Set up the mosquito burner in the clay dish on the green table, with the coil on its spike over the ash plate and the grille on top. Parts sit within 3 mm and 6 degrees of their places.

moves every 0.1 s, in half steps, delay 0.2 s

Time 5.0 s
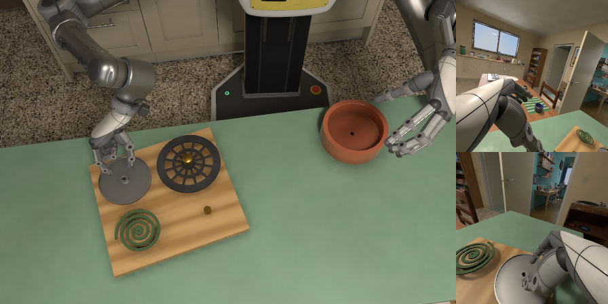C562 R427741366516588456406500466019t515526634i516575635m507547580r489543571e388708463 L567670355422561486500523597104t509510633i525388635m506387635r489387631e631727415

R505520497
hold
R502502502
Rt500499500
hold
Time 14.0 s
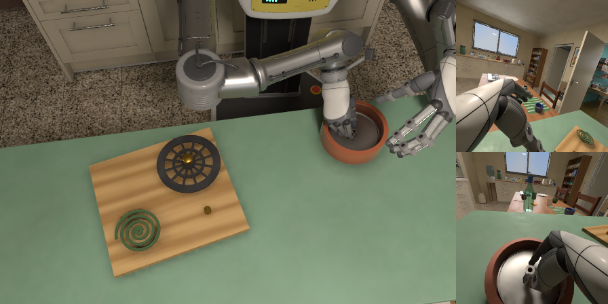C562 R574746394545589487473500404010t515532634i516569636m507548568r489546561e480688393 L568670355422561486500523597104t509510633i525388635m506387635r489387631e631727414

Rt499493500i500506500m500500502r500499503
Rt499493500m500497505r500498506
R500488502t499493500m500498508r500497507
R500474502m499499507r500499506
R498452502t500501500m499501506r500499504
R496438501t501503500m500500502
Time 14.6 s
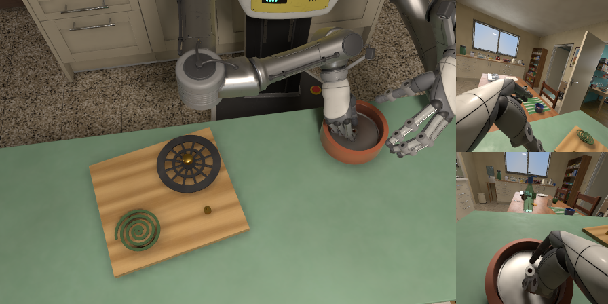C562 R574745394545589487473500404020t514524634i517575636m507546575r489544568e480688393 L568670355422561486500523597104t509510633i525388635m506387635r489387631e631727414

R486440496m500501502r500500501
R473450490498504500500t500502500r500500501
R452468481498508498500
R433486471498510498500
R416498462498514498500m500500501
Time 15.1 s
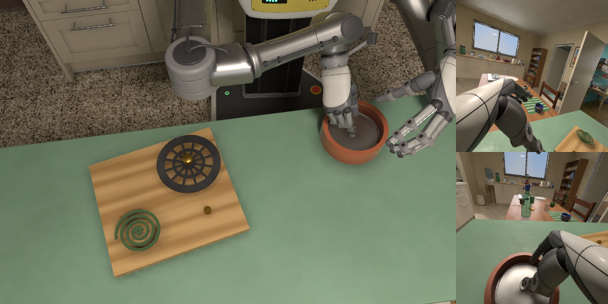C562 R570731392545588486471499404018t515527634i517575636m507547579r489543571e477678393 L568670355422561486500523597104t509510633i525388635m506387635r489387631e631727414

R405500459498516498500
R401500458499516496500
R401502458499516496500
R401502458498518498500
R401500456498518498500
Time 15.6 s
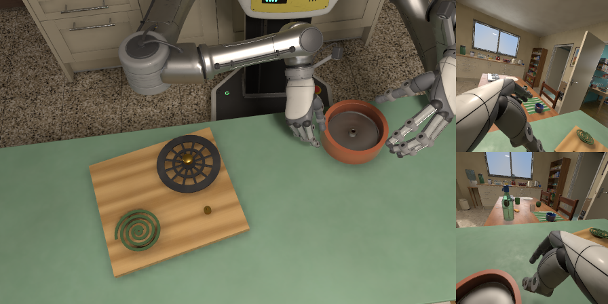C562 R546731381545586479458499409018t515527634i517575636m507547580r489543571e454677396 L568670355422561486500523597104t509510633i525388635m506387635r489387631e631727414

R403500457496516497500
R403502457496516497500
R401500456498516498500
R401500456498518498500
R403500459498518498500
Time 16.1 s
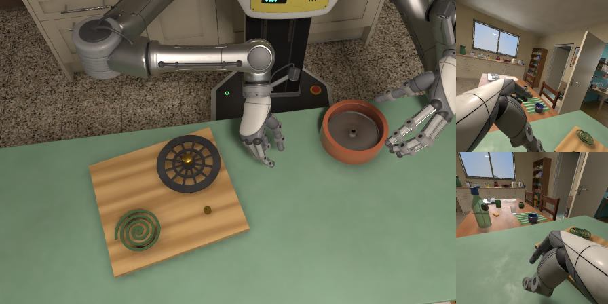C562 R519731368544585470445499417018t515527634i517575636m507547580r489543571e429677407 L567670355422561486500523597104t509510633i525388635m506387635r489387631e631727414

R403500459496516497500
R403500457496516497500
R405502457498516498500
R412508462498516498500
R422514467496514497500
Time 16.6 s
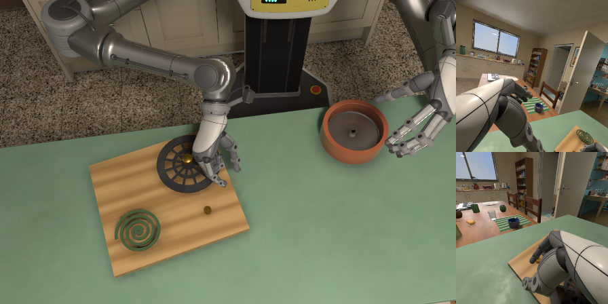C562 R492732356541583462433499426018t515527634i517575636m507547580r489543571e410676422 L567670355422561486500523597104t509510633i525388635m506387635r489387631e631727414

R443528476498510498500
R464540485498508500500
R483536492498504500500
R494526499
R500512502
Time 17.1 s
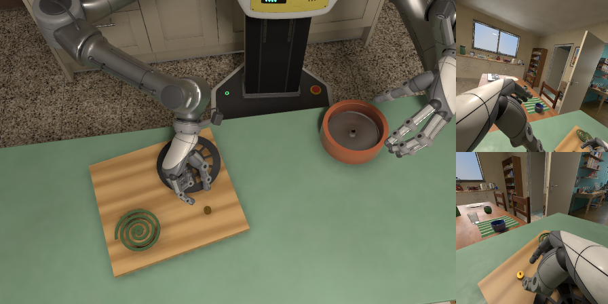C562 R476739348538582457426500433018t515527634i517575636m507547580r489543571e403678430 L567670355422561486500523597104t509510633i525388635m506387635r489387631e631727414

hold
R502500502
hold
hold
hold
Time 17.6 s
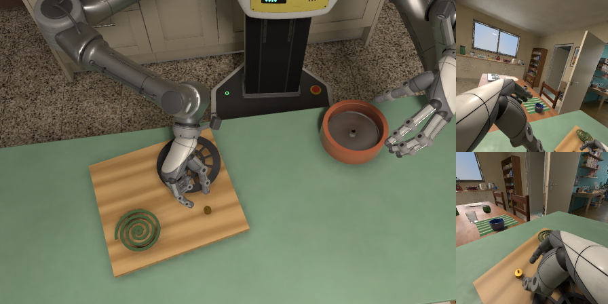C562 R475742348538582457426500433018t515527634i517575636m507547580r489543571e403680430 L567670355422561486500523597104t509510633i525388635m506387635r489387631e631727414

R504496503
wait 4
R502498502
hold
hold
hold
R507502495
R514510488
R519518482
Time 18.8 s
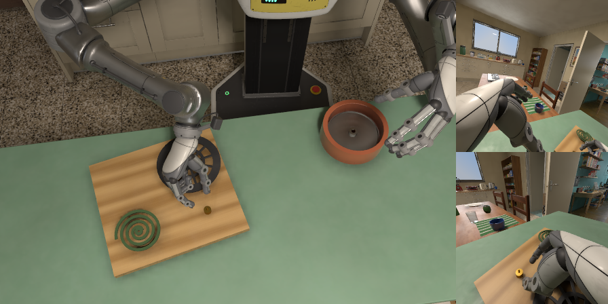C562 R476742348538582457426500433018t515527634i517575636m507547580r489543571e403680429 L567670355422561486500523597104t509510633i525388635m506387635r489387631e631727414

R521522481
R516520484
R509514491
R504506499 L501498504
hold
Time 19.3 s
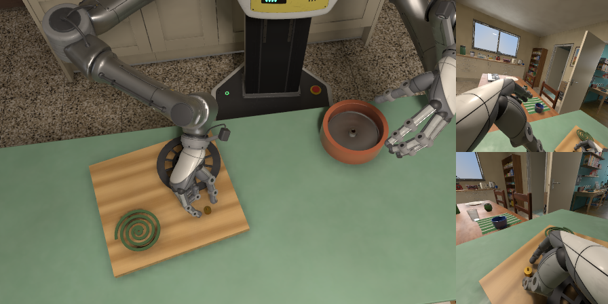C562 R480747343538582457426500433018t515527634i517575636m507547580r489543571e407685424 L567670355422561486500523597104t509510633i525388635m506387635r489387631e631727414

R502500502
hold
R502500502502500502500t500500501i500498500
Rt501503501i500494500
R500500500500500500500t501504500
R500500500t501505500i500494500
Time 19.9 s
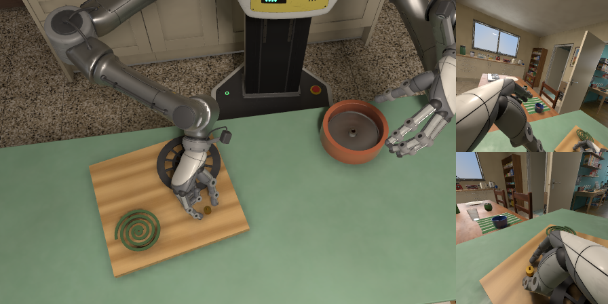C562 R480748343538582457426500433017t515528634i517575636m507547580r489543571e408685423 L567670355422561486500523597104t509510633i525388635m506387635r489387631e631727414

Rt501505500i500494500
Rt501505500i500494500
Rt501505500i501493500
Rt501506500i500499500
Rt501505499i501494498
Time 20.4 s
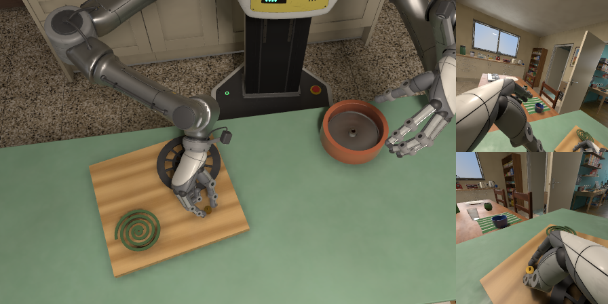C562 R480748343538582458426500433007t516533635i517566636m507547580r489543571e408685424 L567670355422561486500523597104t509510633i525388635m506387635r489387631e631727414

Rt501510497i502488496m500500497r500501497
Rt501514495i502483494r500500497
Rt501515495i502484494m500500496r500500497
Rt501515495m500500497r500500497
R502488502t501513496i502487496m500500497r500500497
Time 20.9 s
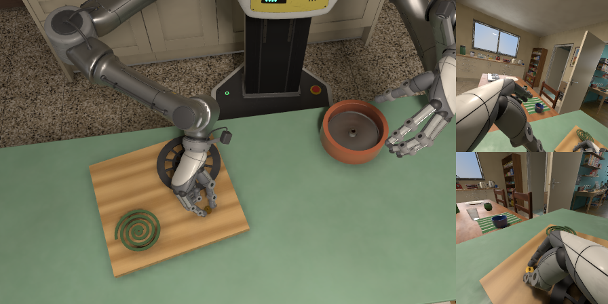C562 R480748343538582458426500433004t516535635i517564636m507547578r489544569e408685424 L567670355422561486500523597104t509510633i525388635m506387635r489387631e631727414

R502474502t501512496i502488496m500500497r500500497
R502452502t500507498i501493498m500500497r500501497
R502436502t500506498m500500497r500501497
R503426505t500507498m500500497r500501498
R509428507500498500500t501507498i501493498m500501497r500501499
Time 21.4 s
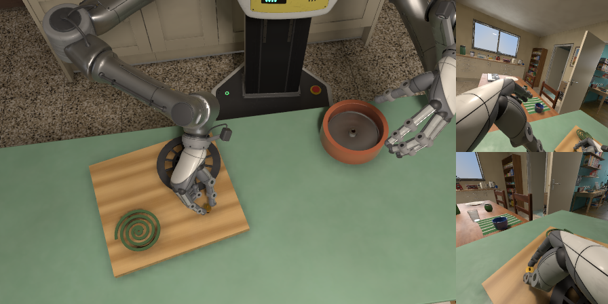C562 R480743343538582457426500433005t516535634i517564636m507547573r489544564e407682424 L567670355422561486500523597104t509510633i525388635m506387635r489387631e631727414

R520442513500494500500t501508498m500501499
R537460521500488500500t501508498
R558478532500482500500t501507498
R575492542500478500500t501507498
R586498548500476500500t501507498
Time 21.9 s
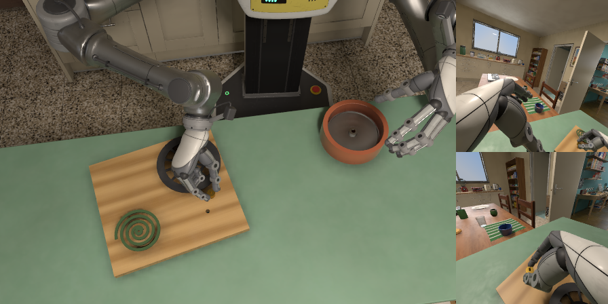C562 R485727345540582459429500430006t516534634i517564636m507548570r489545562e407675425 L567670355422561486500523597104t509510633i525388635m506387635r489387631e631727414

R592498551500474500500
R594500551500472500500e539502465
R594500551500472500500
R594500553500472500500t501507498
R592500553500472498500t501507498
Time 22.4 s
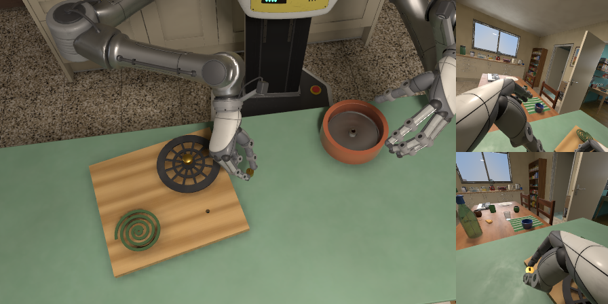C562 R508726358548582469446499416006t516534634i517564636m507548570r489545562e415675417 L567670355422561486500523597104t509510633i525388635m506387635r489387631e631727414

R592500551500472498500
R592498551500474500500t501509498i502492497m500500499
R592500551500474500500t501507499i501493498r500501499
R594500551500472500500t501508498
R594500553500472498500t501510497i501491497
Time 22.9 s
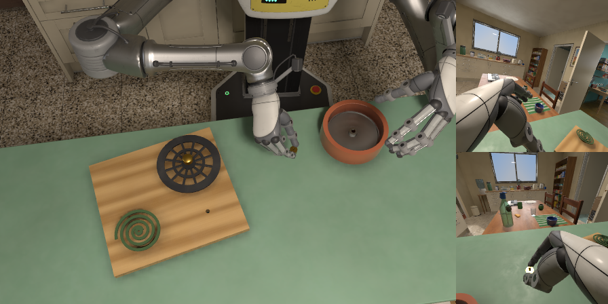C562 R534727372554582482469499405006t516534634i517564636m507548570r489545562e429677407 L567670355422561486500523597104t509510633i525388635m506387635r489387631e631727414

R592500553500472498500t501511497i502489497m500500499
R590500551500472500500t501512497i502488496r500500499
R585498546500474500500t501513496i502486495m500500499e565500479
R571502540500480498500t501515496i502485495m500500499
R556512534500484498500t501515496
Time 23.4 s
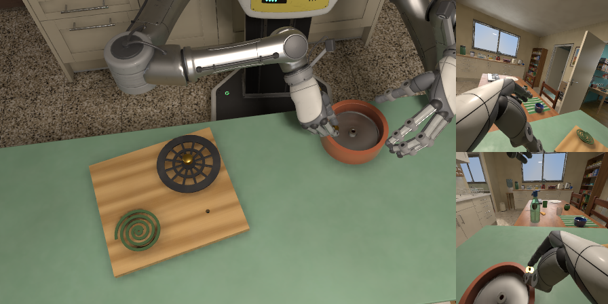C562 R560727386557582497495499400005t516535634i517564636m507549569r489546561e448680398 L568670355422561486500523597104t509510633i525388635m506387635r489387631e631727414

R535526523500488498500t501513496i502488496
R518540513t501511497i502489496
R505538505500498500500t501510497i502490497
R499528504t501507498i501493498
R497514504t501507498m500500501r500500501
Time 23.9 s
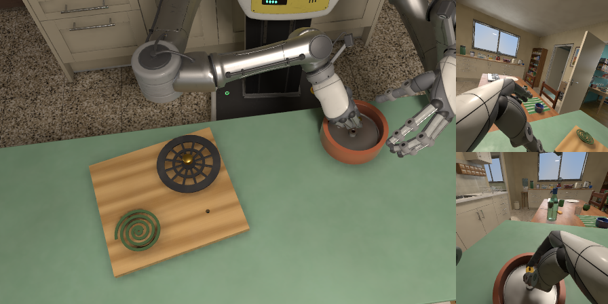C562 R573733394557582504508500400005t516535634i517564636m507549568r489546560e459684395 L568670355422561486500523597104t509510633i525388635m506387635r489387631e631727413

R498502502t501507498
Rt501507498m500500502r500499502
hold
hold
hold
R498498502
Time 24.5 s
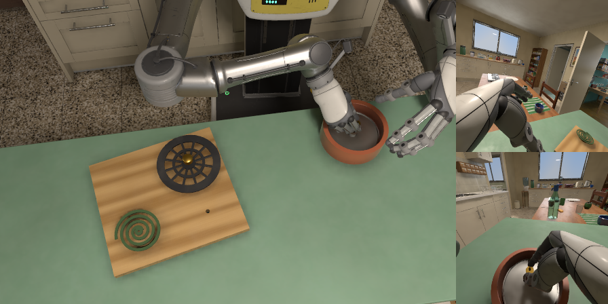C562 R574737394557582505509500400006t516534634i517564636m507548570r489545563e460686395 L568670355422561486500523597104t509510633i525388635m506387635r489387631e631727413

R496498501
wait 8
R500502502
R502506502
R500510502
R500512502
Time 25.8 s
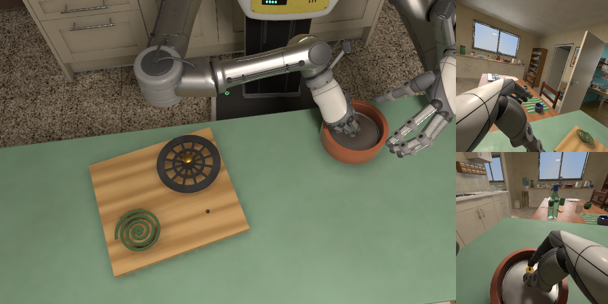C562 R573737394557582505509500400006t516534634i517564636m507548570r489545563e459687395 L568670355422561486500523597104t509510633i525388635m506387635r489387631e631727413

R500514502
R498516502
R498514502
R498512502
R500508502
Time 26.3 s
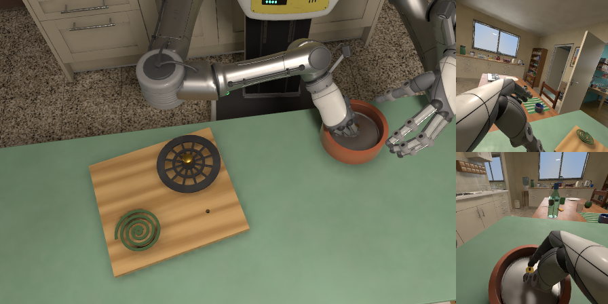C562 R574741394557582505509500400006t516534634i517564636m507548570r489545563e460689395 L568670355422561486500523597104t509510633i525388635m506387635r489387631e631727413

R500506502
hold
hold
Rt501506499i501494498
Rt500502500i500498500
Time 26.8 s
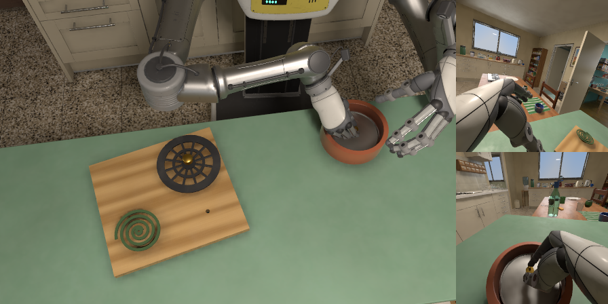C562 R574744394557582505509500400006t516534634i517564636m507548570r489545563e460691395 L568670355422561486500523597104t509510633i525388635m506387635r489387631e631727413

R498498502t500499500i500501500
hold
R500498502t500499500i500501500
Ri500501500
Rt499497500i499503500
R498496502t499494499i499508499m500500502r500499503
R498486502t498491499i499510499m500501504r500499505
R498472502t499490500i500511500m500499506r500499506
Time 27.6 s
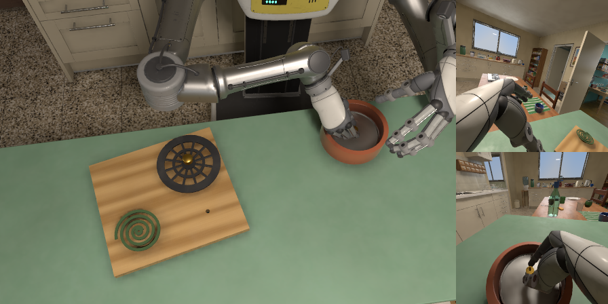C562 R574744394557582505509500400011t515531634i517567636m507549570r489545563e460691395 L568670355422561486500523597104t509510633i525388635m506387635r489387631e631727413

R496454501t498490500i500511500m499499504r500499505
R490442499500502500500t498489500i500511500m499500502
R475450491500506500500t498489500i500510500m500499504r500500502
R456466482502508502500t498489500i500510500r500500501
R433482471502512502500t498489500i500510500
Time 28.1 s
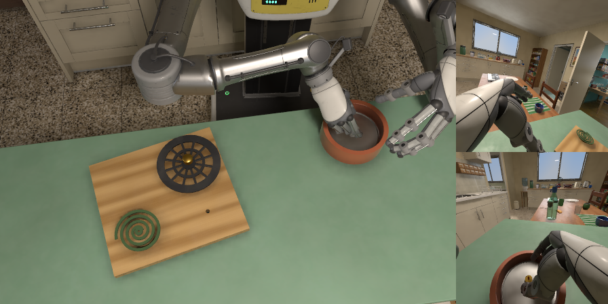C562 R572733393557582504507500400035t513515634i516585635m506548577r489543570e459685395 L568670355422561486500523597104t509510633i525388635m506387635r489387631e631727413

R414492462502516502500t498489500i500511500
R403500459504520503500t498490500i500511500
R399502456503522505500t498490500i500511500
R399500454501522504500t499491499i500510499
R399500454501520504500i500507499
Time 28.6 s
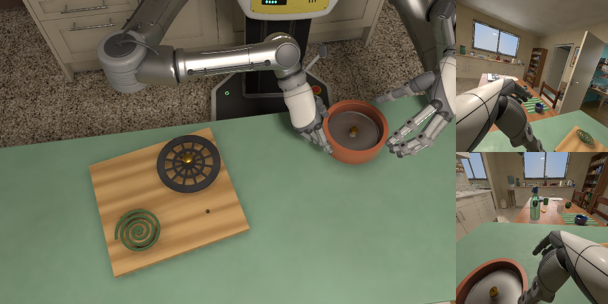C562 R551730383555583498492502400062t510497634i516603636m507547580r489543571e442680400 L568670355422561486500523597104t509510633i525388635m506387635r489387631e631727413

R399500456501520504500
R399500454501522504500
R399500454503522505500e441486545
R401498454503522505500e448484543
R401500454501522504500e454488542
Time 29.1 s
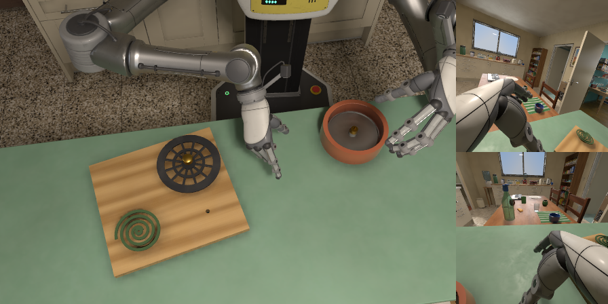C562 R523731370551585488473503404073t509490633i516611635m507547580r489543571e421678412 L568670355422561486500523597104t509510633i525388635m506387635r489387631e631727413

R401500454501520504500
R399500454501520506500
R399498454501522506500
R401498454501522504500
R401500454501522504500
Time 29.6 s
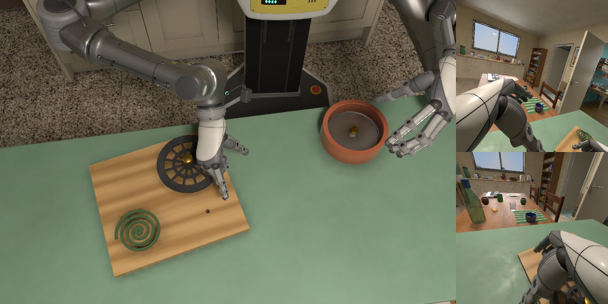C562 R495731356544588481454504411073t509490633i516611635m507547580r489543571e408674425 L567670355422561486500523597104t509510633i525388635m506387635r489387631e631727413

R401500454501522504500
R401498454501522504500
R401498454501522504500
R401500454501522504500
R403502457501522504500e497500504
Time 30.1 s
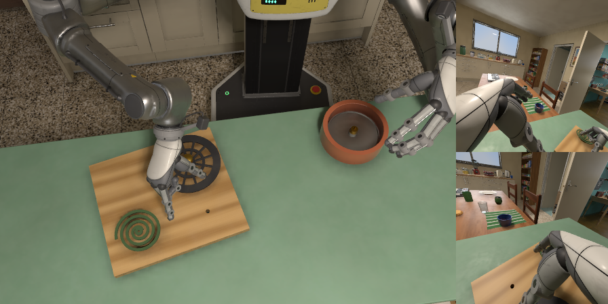C562 R467732343537589475437504422073t509490633i516611635m507547580r489543571e401673433 L567670355422561486500523597104t509510633i525388635m506387635r489387631e631727413

R411504460501520504500e502496498
R428514466501516504500e503508494
R447526475499512504500e503516492
R470530486
R488524496500504502500
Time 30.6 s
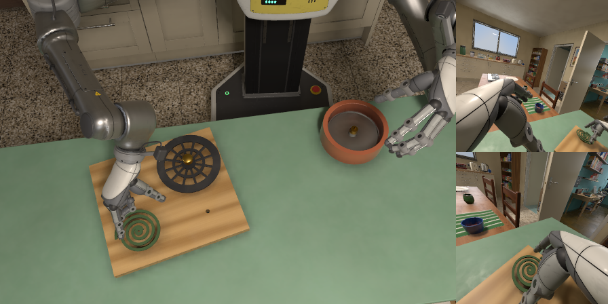C562 R443735331530591471425504434073t509490633i516611635m507547580r489543571e399673435 L567670355422561486500523597104t509510633i525388635m506387635r489387631e631727413

R500512502
R504502503
hold
hold
R502498502
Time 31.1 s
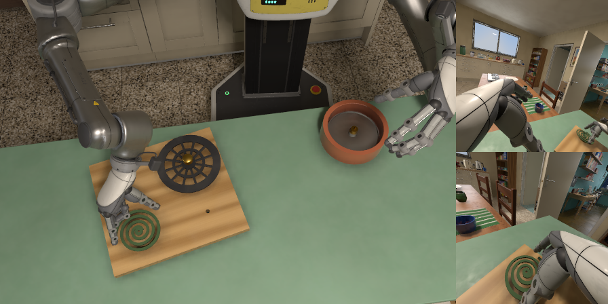C562 R440739330528591471423503436073t509490633i516611635m507547580r489543571e400675434 L567670355422561486500523597104t509510633i525388635m506387635r489387631e631727413

hold
R504498503
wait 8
R505508497e508498487
R505520493e511508481
R505524497e508512487
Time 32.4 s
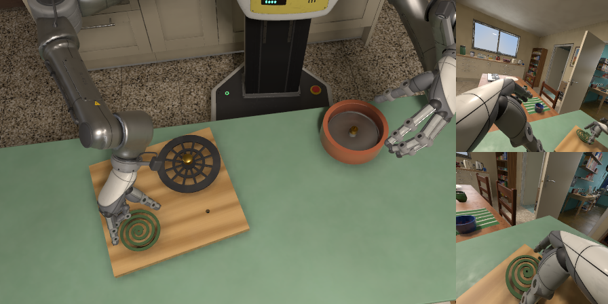C562 R441739330528591471423503436073t509490633i516611635m507547580r489543571e400675434 L567670355422561486500523597104t509510633i525388635m506387635r489387631e631727413

R502522502
R502510502
hold
hold
hold
